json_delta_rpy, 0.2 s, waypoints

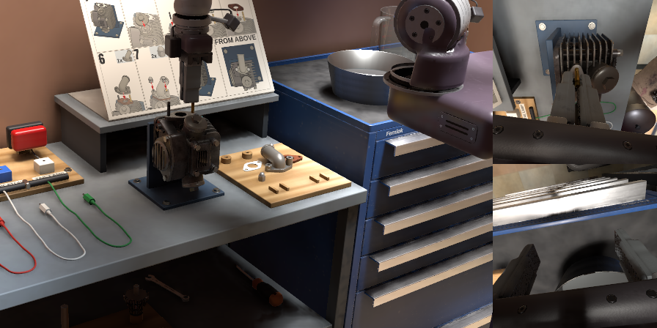R 314 -155 222, 0 0 -100, 0 100 0, 94. L 438 399 202, -1 0 -100, -98 21 1, 9. Base. Camera -792 1210 703, 72 -56 -40, -59 -80 6

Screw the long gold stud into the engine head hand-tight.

{"right": {"position": {"x": -0.1, "y": -0.1, "z": 0.1}, "rotation": {"roll": 0.0, "pitch": -0.1, "yaw": 0.0}}, "left": {"position": {"x": 3.7, "y": 10.8, "z": 0.1}, "grip": 0.10}, "base": {"forward": -0.1, "left": 0.0, "turn_left": 0.0}}
